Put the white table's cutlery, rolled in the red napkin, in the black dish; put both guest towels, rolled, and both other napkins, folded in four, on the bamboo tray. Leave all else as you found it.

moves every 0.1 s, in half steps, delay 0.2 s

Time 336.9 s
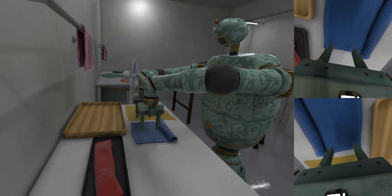C516 R496585450503600499402503478060e521534517 L504585415502600503597497523060e552517364

R481506497 L481508497
hold
L500498500499500502500
hold
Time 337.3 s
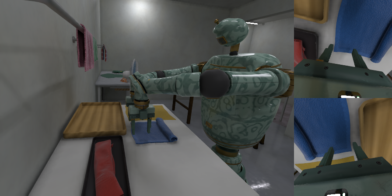C516 R489588449503600499402503478060e521535514 L497588413502600502597498523060e551520367

R502500501500500500497 L500500500500500500497
R498504499 L498504499
R495508497500500500497 L496508500500500500497
R492514498 L489514499
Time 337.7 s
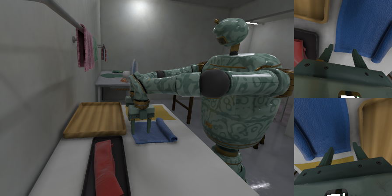C516 R489588449503600499402502478057e521536514 L497588413502600502597498522057e551520367

R489520499501500498497 L488520498501500498497
R490522497 L488520498
R492520498500500500497 L490520497500500500497
R496520500 L495520497
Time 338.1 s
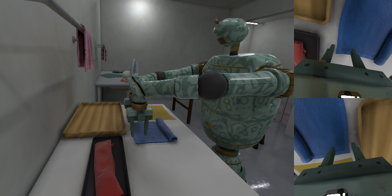C516 R487592448504600499402503478052e522538511 L494591413503600503597497523051e550523370

R500522500500500500497 L498518499500500500497
R501518498 L500516500
R500512500500500500497 L502512501500500500497
hold
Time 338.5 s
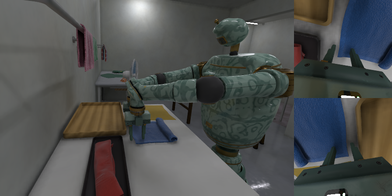C516 R486596448504600499402504478046e522540510 L493596412503600503597497523045e550526371

R501502503500500500497 L500502500500500500497
hold
R499502502500500500497 L500502500500500500497
hold
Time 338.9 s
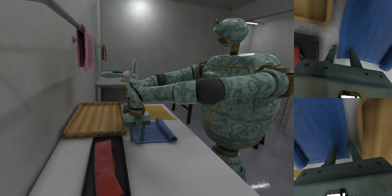C516 R486597448504600499403504478040e522541510 L493597412503600503597496523040e550526371

R500504500499500502497 L500502500499500502497
hold
R499502502502500501497 L498502499500500500497
hold
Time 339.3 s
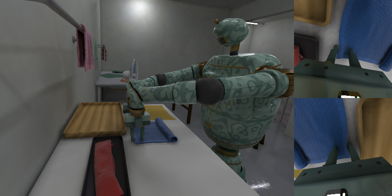C516 R486597448504600499403503478034e522541510 L493596413503600503597497522034e550526371

R500504500500500500497 L501502498500500500497
L501502498
R501504503500500500497 L498502499499500502497
hold
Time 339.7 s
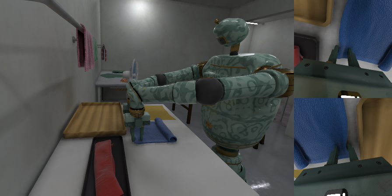C516 R486597448504600499403504478029e522541510 L493596413503600503597496522028e550526371

R499504502500500500497 L501502498500500500497
hold
R500504500501500503497 L500504500500500500497
hold
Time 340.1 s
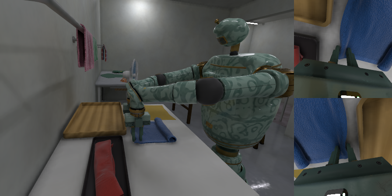C516 R486597448505600499403504478023e522541510 L493596413503600503597496522022e550526371

R499504502500500500497 L498502499499500502497
hold
R499504502500500500497 L499504497500500500497
hold
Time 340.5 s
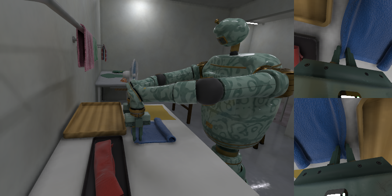C516 R486597448504600499403504478018e522541510 L493596413503600503597497522017e550526371

R500504500500500500497 L501502498500500500497
hold
R499504502500500500497 L498504499499500502497
hold
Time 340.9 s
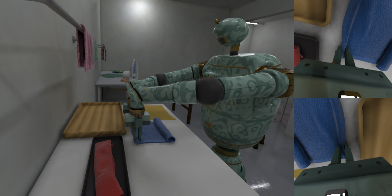C516 R486597448504600499403504477013e522541510 L493596413503600503597496522012e550526371

R499504502502502501497
hold
R499504502500500500500
hold
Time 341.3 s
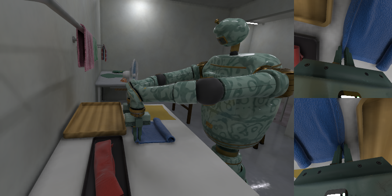C516 R486597448504600499402504478008e522540510 L493596413502600503597497522009e550526371

hold
R504492502501500503500 L504492500
R510480503500500504500 L509478500499500502500
R516462504499500506500 L517460502499500506500e506464476
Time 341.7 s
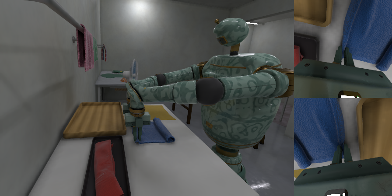C516 R486597448504600499403504478008e522540510 L493596413502600503597497522009e550526371

R520448504498500508500e497482526 L522448505498500508500e508454473
R525448504498500508500 L525446504498500508500
R527452505499500506500 L528450506499500506497
R530456507499500506500 L533454507499500506500
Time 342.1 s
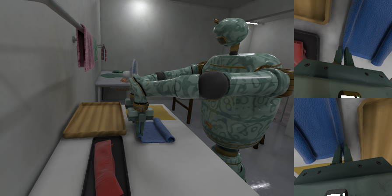C516 R490588449499600498402498478008e521537516 L497587413498600501597502522008e552517365

R535458508498500508500 L536456508498500508500
R539460508498500508500 L540458510498500508500
R541466509498500508500 L543462510498500508500
R543470510498500508500 L545468509498500508500
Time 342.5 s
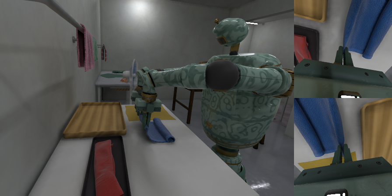C516 R497579450493600496403492478008e521531522 L504578415491600500597508522005e555509360

R545474509500500509500 L549474511498500508507
R547482510499500511497 L551480512497500510500
R549488511497500510500 L552486513499500511500
R551494512498498508500 L554492514499500511500
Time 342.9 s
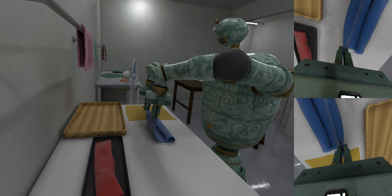C516 R506573452485599495404484478007e521527528 L514571417485599498596515522005e558503356

R549498511498500508500 L555496512497500510500
R550506509497500510500 L553504511498500508500
R548514508499500511500 L551514512498500508500
R545520509500500509507e501514503 L548522512497500510500
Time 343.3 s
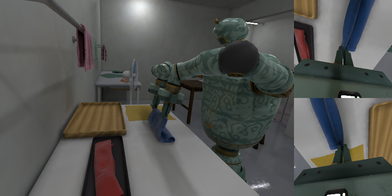C516 R517572455478597493405477479005e522525531 L526570420476597496595524522005e560499355

R543526510498500508500 L546528511497500510500
R538528509497500510507 L544530511498500508500
R537530507497500510500 L543532510498500508500
R534530505499500506500 L536532508499500506500
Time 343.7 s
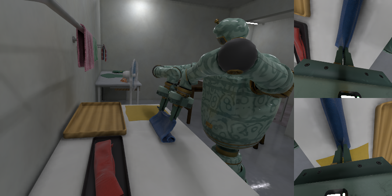C516 R526577457471595491407470479006e522529532 L536575422470595495593531521005e558499358

R528532506499500506500 L533534507499500506500
R524532506499500506500 L527534505499500506500
R520532504499500506500 L522534505499500506500
R519534503499500506500 L520536504499500506500
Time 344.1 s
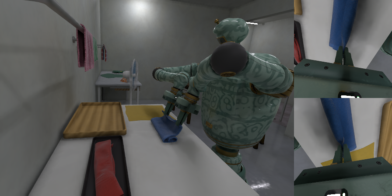C516 R533584459465593490409464480006e523533530 L543583424465593493591536521005e555502362

R519532503500500504500 L518534505499500506500
R516526504500498504500 L516528504
R512518502 L512520502499500502500
R506508501499500502500
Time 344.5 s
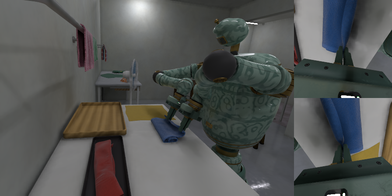C516 R537591459462592490410461480006e524539529 L547591425461592493589540521005e552508367

L503502499
hold
hold
hold
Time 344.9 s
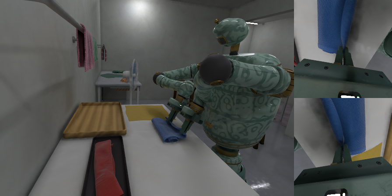C516 R538593460461591489411459480006e524540529 L548592425460591492589540521005e552509368

R500492500 L497490501
R496482498501500498500 L496480500501500498500
R494470499500500496500 L492468498502500496500
R492460498501500494500 L488462498501500494500
R492458498501500494500 L488458498501500494500
